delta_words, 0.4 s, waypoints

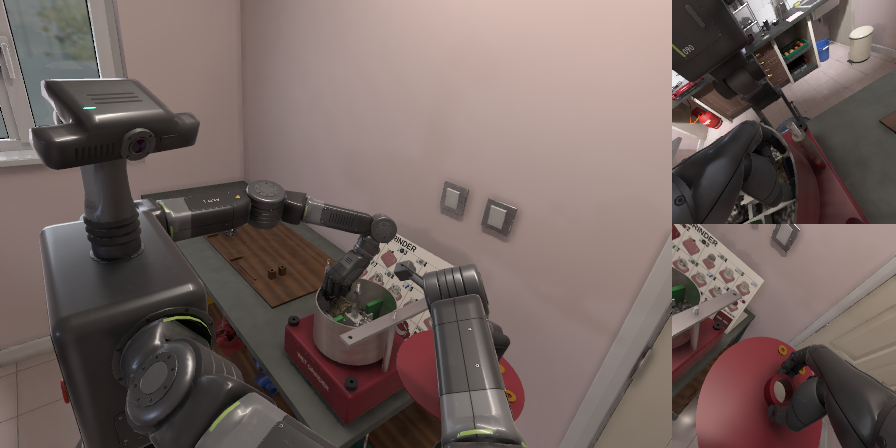R 251 470 473, 0 100 0, 79 0 61, 41, tips 15 17 124, 24 73 125, 6 74 125, -10 43 56, -22 42 51. L 52 608 846, -4 99 14, 80 -5 60, 28, tips 15 -17 124, 15 -76 125, 7 -44 74, -10 -40 66, -21 -39 60. Base. Camera 812, 4 43 90, 100 -8 0

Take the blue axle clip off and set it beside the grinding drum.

R up 1 tipaway 0 close 15t502530492i498485497m500485496r500500500l500500500 L left 1 down 16 tipaway 0 close 1t500500500i500500500m500500500r500499500l500500499 B500500500
